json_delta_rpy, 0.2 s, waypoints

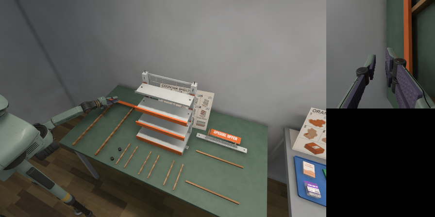R 854 42 853, 88 -41 -23, -26 0 -97, 18. Base. Camera 58 -803 1796, 64 31 -70, 42 -91 -2

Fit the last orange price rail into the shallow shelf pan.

{"arm": {"position": {"x": 3.5, "y": -2.6, "z": -32.0}, "rotation": {"roll": 0.0, "pitch": 0.1, "yaw": 0.0}}, "base": {"forward": 0.0, "left": -0.1, "turn_left": 0.0}}
